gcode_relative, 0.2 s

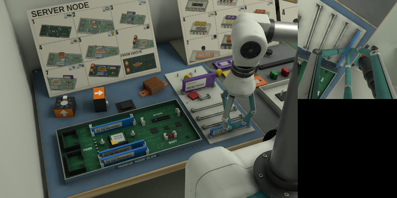R 383 -192 874, 0 0 -100, -100 -1 0, 1, tips 0 -9 198, 4 5 197, -4 5 197. Camera -167 242 1575, 71 -23 -66, -33 -94 -2

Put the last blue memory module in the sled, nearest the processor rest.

G91 G1 X0.0 Y0.1 Z1.8 A0.0 B0.0 C0.0 S20.1
